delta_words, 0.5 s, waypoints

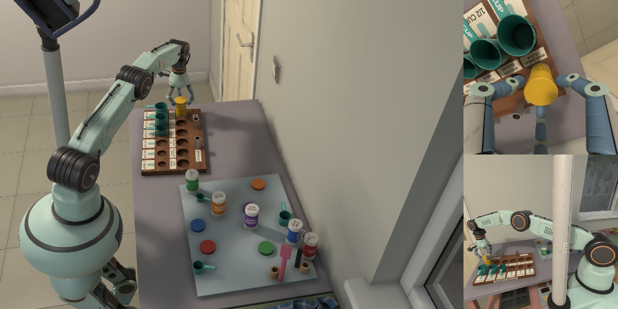R -178 1241 1706, 0 100 0, 75 0 66, 56, tips 0 -36 145, 31 17 145, -32 19 146. Base. Camera 1344, 3 67 74, 100 -4 0

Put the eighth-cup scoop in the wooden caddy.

R up 20 open 6t500497501i502502501m498501501 B500500500
